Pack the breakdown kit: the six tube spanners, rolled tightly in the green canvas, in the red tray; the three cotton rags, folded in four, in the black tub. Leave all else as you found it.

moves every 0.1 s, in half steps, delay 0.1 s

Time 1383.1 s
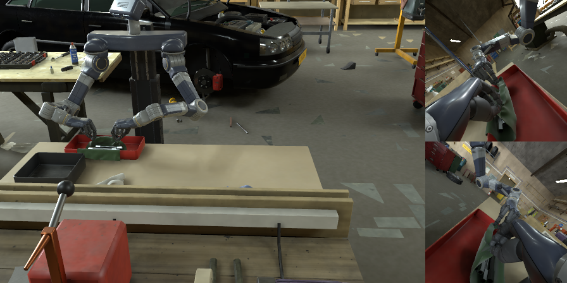C525 R354716709542591498591458495000t516543624i523553624m506547625r490543556l478542551e306706779 L386716706459591502591542494000t513456623i523445625m502447625r490457556l478458551e479700756

R501496496498500496500 L501496496500500503500
R501496499 L500498497500500503500
R500498500 L501498499
R500498500
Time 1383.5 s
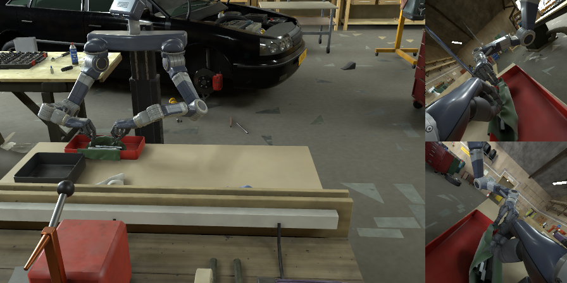C525 R354715708544590498590456495000t516543624i523553624m506547625r490543556l478542551e306705778 L386716705456590503590544494000t513456623i523445625m502447625r490457556l478458551e479700756

hold
hold
hold
hold
R500498500 L500498500
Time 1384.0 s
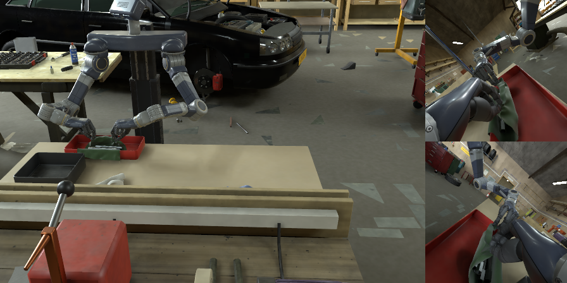C525 R354715707544590498590456495000t516543624i523553624m506547625r490543556l478542551e306705778 L386716705456590502590544494000t513456623i523445625m502447625r490457556l478458551e479700756

R501498499499500499500 L500498497500500503500
R501498496 L500498494
R500500494500502497500 L500500494
R500500494 L501500493
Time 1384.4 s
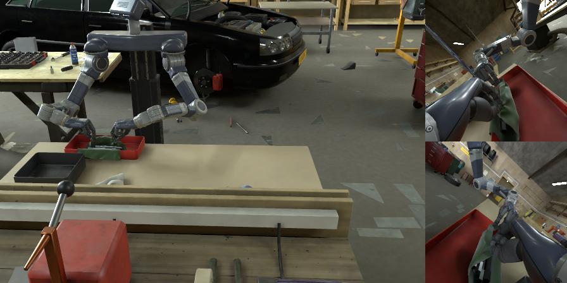C525 R354716706545589497589455495000t516543624i523553624m506547625r490543556l478542551e306705777 L385716704455589503589545495000t513456623i523445625m502447625r490457556l478458551e478700756

R500498494500500497500 L501498493500500503500
R501498493 L500498494
R500498494499500499500 L500500494500500503500
R500498494 L501500493
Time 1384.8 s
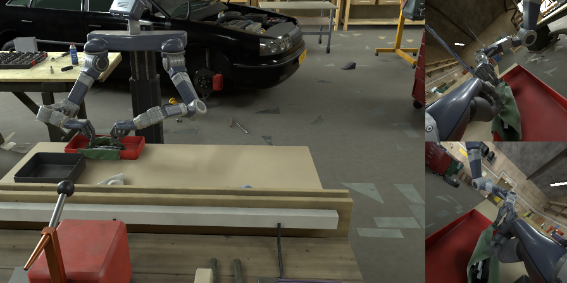C525 R354716704546589497588454495000t516543624i523553624m506547625r490543556l478542551e306704776 L385716702454589503588546495000t513456623i523445625m502447625r490457556l478458551e477700755

R500500494500502497500 L501500493500500503500
R500500494 L500500494
R500502494500500497500 L501502496499500501500
R500502494 L501502496499500501500
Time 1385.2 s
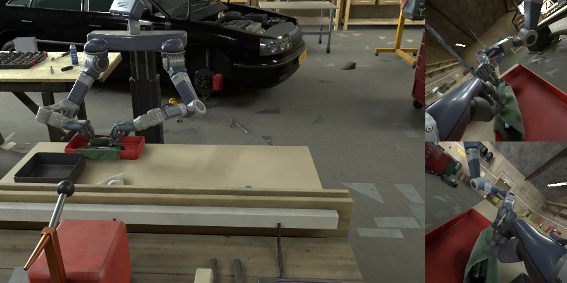C525 R354716703548588497588452494000t516543624i523553624m506547625r490543556l478542551e306704775 L385716700453588503588547494000t513456623i523445625m502447625r490457556l478458551e477700754

R500502494499500499500e494492492 L500502494500500503500
R500502494499500499500 L500500494500500503500
R500502494500500497500 L501500493
R501500496 L503502494500498503500
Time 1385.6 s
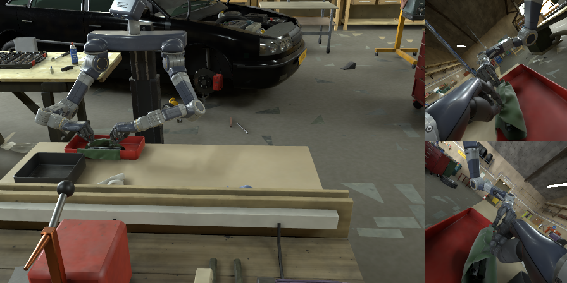C525 R354717701549587497587451494000t516543624i523553624m506547625r490543556l478542551e306703774 L385717698451587503587549495000t513456623i523445625m502447625r490457556l478458551e476700754

R501500496 L501502496
R501500496499500499500 L501502499
L501500499
hold
